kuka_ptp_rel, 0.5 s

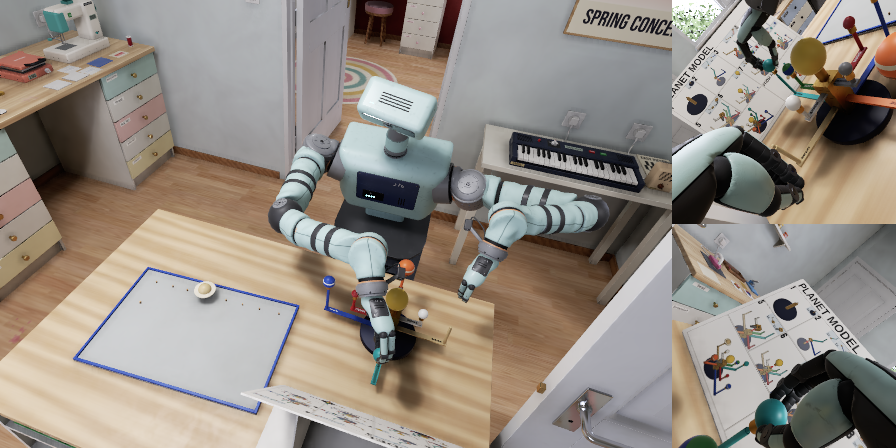R joints 103 23 -53 70 65 -77 63, 691 97 148, 31 11 -94, 84 43 33, 22, tips 13 20 105, 20 55 105, 5 55 106. L joints 70 98 -30 131 112 -82 66, 469 257 132, 0 0 -100, -95 30 0, 0, tips 13 -35 104, 20 -42 105, 5 -41 105. Torso joints 134. Base. Camera 1153 86 888, -72 -17 -67, -28 96 7

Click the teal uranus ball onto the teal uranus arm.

R: PTP_REL {A1 -0.16, A2 -0.41, A3 -0.11, A4 -0.89, A5 -0.46, A6 0.81, A7 -0.58}
R: GRIP(6.8)
L: GRIP(0.3)
